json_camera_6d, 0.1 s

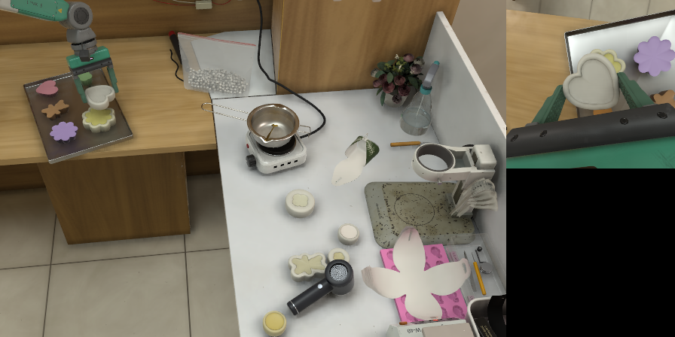R -434 -213 1694, 18 87 45, -88 35 -33, 82. Base. Camera 1248, 2 -65 -76
{"arm": {"position": [-0.434, -0.213, 1.694], "rotation": [0.446, 0.335, -0.830, -0.876, 0.355, -0.327], "gripper": 0.082}, "base": [0.000, 0.000, 0.000]}

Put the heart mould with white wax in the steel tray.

{"arm": {"position": [-0.479, -0.240, 1.722], "rotation": [0.395, 0.356, -0.847, -0.905, 0.306, -0.294], "gripper": 0.076}, "base": [0.000, 0.000, 0.000]}
